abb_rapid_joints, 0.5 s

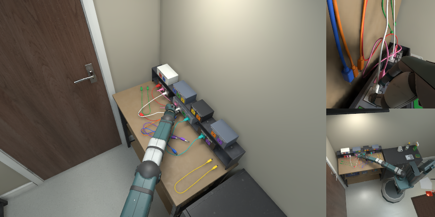R joints 45 86 27 1 -72, 661 -649 64, 5 -87 -49, 100 7 -2, 4, tips 18 33 124, 17 58 125, 7 45 62. Torso joints 619. Base. Camera 61 -142 977, 54 -35 -76, -52 -85 3
MoveAbsJ [45.4,86.2,27.1,0.7,-71.9], vmax, fine, tool0;
g_MoveTo 3.6;
Set_thumb [17.9,33.1,123.9];
Set_index [16.8,58.3,125.5];
Set_middle [6.6,45.0,62.1];
Set_torso [619.1];
Set_base [0.0,0.0,0.0];

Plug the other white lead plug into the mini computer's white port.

MoveAbsJ [45.4,85.3,28.7,-0.1,-71.9], vmax, fine, tool0;
g_MoveTo 0.0;
Set_thumb [17.6,40.0,121.9];
Set_index [17.8,50.3,123.5];
Set_middle [6.5,45.0,62.5];
